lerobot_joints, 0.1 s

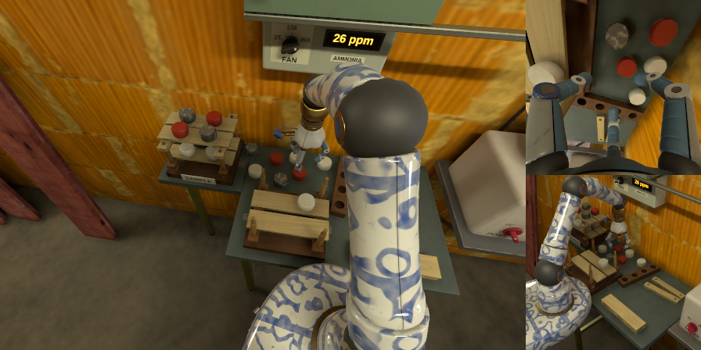R joints -32 35 -12 92 9 55 27, 516 197 944, -2 0 -100, 98 -17 -2, 70, tips 0 -43 147, 37 22 146, -37 22 146. Torso joints 543. Base. Head 18 55. Camera 9 173 1556, 55 17 -82, 30 -95 0
{"j1.pos": -31.8, "j2.pos": 34.9, "j3.pos": -12.0, "j4.pos": 92.5, "j5.pos": 8.7, "j6.pos": 54.5, "j7.pos": 26.7, "grip.pos": 49, "thumb_x.pos": 0.0, "thumb_y.pos": -43.1, "thumb_z.pos": 146.8, "index_x.pos": 36.9, "index_y.pos": 21.7, "index_z.pos": 146.3, "middle_x.pos": -36.7, "middle_y.pos": 21.5, "middle_z.pos": 146.5, "t1.pos": 542.6, "forward.pos": 0.0, "left.pos": 0.0, "turn_left.pos": 0.0, "pan.pos": 17.7, "tilt.pos": 55.0}

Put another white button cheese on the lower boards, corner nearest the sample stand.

{"j1.pos": -30.3, "j2.pos": 43.8, "j3.pos": -11.1, "j4.pos": 83.9, "j5.pos": 9.8, "j6.pos": 53.2, "j7.pos": 27.2, "grip.pos": 50, "thumb_x.pos": 0.0, "thumb_y.pos": -42.6, "thumb_z.pos": 146.8, "index_x.pos": 37.1, "index_y.pos": 21.7, "index_z.pos": 146.3, "middle_x.pos": -37.6, "middle_y.pos": 22.4, "middle_z.pos": 146.5, "t1.pos": 542.5, "forward.pos": 0.0, "left.pos": 0.0, "turn_left.pos": 0.0, "pan.pos": 17.6, "tilt.pos": 55.0}
